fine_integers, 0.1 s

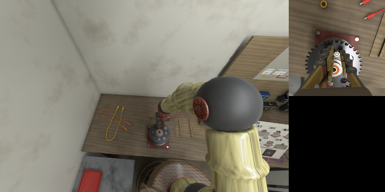R 377 218 137, -1 0 -100, 47 -88 0, 16. Base. Camera 43 219 975, 53 20 -82, 35 -94 0
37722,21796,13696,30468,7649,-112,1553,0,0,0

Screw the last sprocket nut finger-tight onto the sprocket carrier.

37739,21857,13729,30096,8968,-133,0,0,5,2
